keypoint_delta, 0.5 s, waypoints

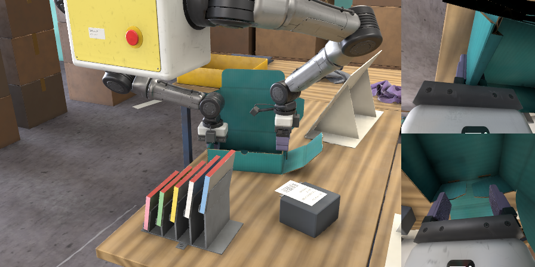R 252 610 1327, 0 100 1, 24 -1 97, 79. L 23 670 1385, 0 100 0, 97 0 -24, 10. Base. Camera 1535, -1 40 92, 100 3 0

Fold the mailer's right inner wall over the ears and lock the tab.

R543446490466496518514503474 L498502500497501499506501497 B500500500
